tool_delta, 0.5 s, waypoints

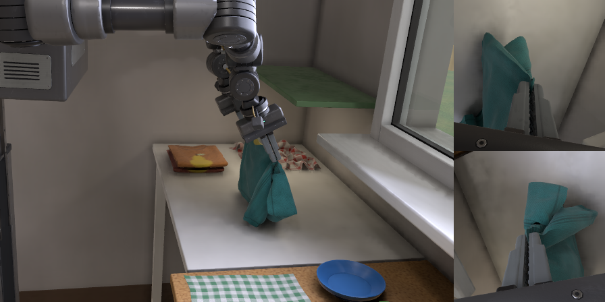R 155 429 1244, 45 89 10, -87 47 -19, 2. L 99 431 1487, 46 88 10, 86 -47 19, 4. Base. Camera 1386, 3 32 95, 100 -8 0

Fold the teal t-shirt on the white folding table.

R500546513496500500501 L500453513504500500501
